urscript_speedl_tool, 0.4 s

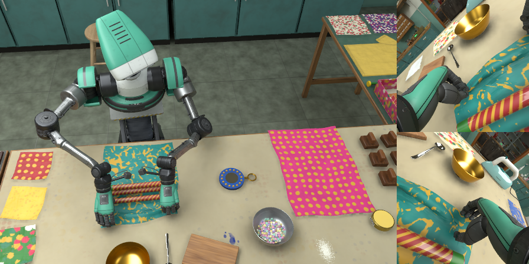R -342 1394 756, 0 100 3, 11 3 -99, 46, tips 15 17 125, 21 78 125, 4 77 125, -12 78 122, -28 80 109. L -117 1394 787, 0 100 -2, -10 2 100, 0, tips 15 -39 125, 22 -50 126, 5 -49 126, -13 -47 122, -28 -48 109. Base. Camera 2270, 1 75 66, 100 -1 0

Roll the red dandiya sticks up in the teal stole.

speedl(in_tool([0.000, 0.000, 0.008, 0.00, 0.00, 0.00]), a=5) # right
rq_move(139) # right
set_thumb([0.000, 0.005, 0.000]) # right
set_index([0.000, -0.003, 0.002]) # right
set_middle([0.000, -0.002, 0.000]) # right
set_ring([0.000, -0.005, 0.001]) # right
set_little([0.000, -0.003, 0.000]) # right
speedl(in_tool([0.000, 0.000, 0.000, 0.00, 0.00, 0.00]), a=5) # left
rq_move(255) # left
set_thumb([0.000, 0.000, 0.000]) # left
set_index([0.000, 0.002, -0.001]) # left
set_middle([0.000, 0.000, 0.000]) # left
set_ring([0.000, 0.000, 0.000]) # left
set_little([0.000, 0.000, 0.000]) # left
set_base([0.000, 0.000, 0.000])
